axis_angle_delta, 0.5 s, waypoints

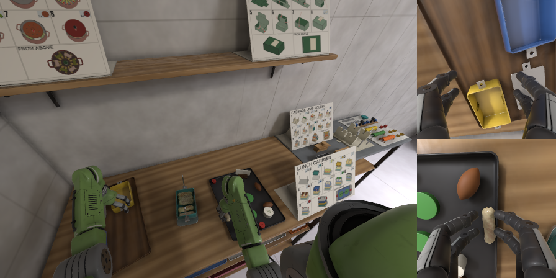R 421 -238 882, -1 0 -100, 1 100 0, 27, tips 18 -21 146, 18 21 147, -18 21 146, -18 -22 146. L 591 286 951, 0 0 -100, 16 99 0, 106, tips 18 62 147, 18 -61 147, -18 -61 147, -18 61 147. Base. Camera 114 -27 1688, 72 -25 -65, -32 -95 0

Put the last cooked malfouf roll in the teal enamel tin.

right position: 0.0 -2.0 -0.3; rotation: -0.38 -0.92 0.06 0.6; gripper: 2.7; thumb: 0.0 0.0 0.0; index: 0.0 -0.1 0.0; middle: 0.0 0.0 0.0; ring: 0.0 0.1 0.0
left position: 0.0 0.0 -0.1; rotation: 0.41 0.91 0.01 0.4; gripper: 10.6; index: 0.0 0.0 0.0; middle: 0.0 0.0 0.0; ring: 0.0 0.0 0.0
base: 0.0 0.0 0.0
